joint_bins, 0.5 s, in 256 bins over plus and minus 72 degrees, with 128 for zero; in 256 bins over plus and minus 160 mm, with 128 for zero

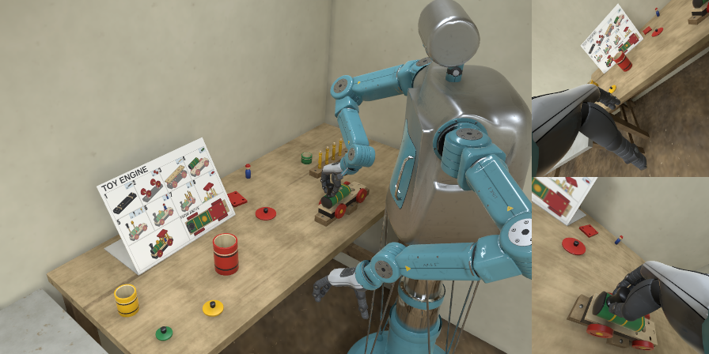R joints 67 35 -117 126 30 -109 154, 309 -212 113, 3 -4 -100, 63 -77 5, 9, tips 14 34 124, 21 62 125, 4 55 124. L joints 90 105 -126 129 58 -24 9, 285 375 176, 1 0 -100, -89 45 -1, 96, tips 15 12 123, 21 -106 124, 4 -106 125. Torso joints 448. Base. Camera 368 1275 1092, 9 -84 -53, -99 -10 -1

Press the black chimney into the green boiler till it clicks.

128 128 128 127 127 129 128 46 127 118 130 128 136 130 128 133 129 128 128 128 128 128 128 128 255 128 128 128 128 128 128 128 128 128 128 128 128 128
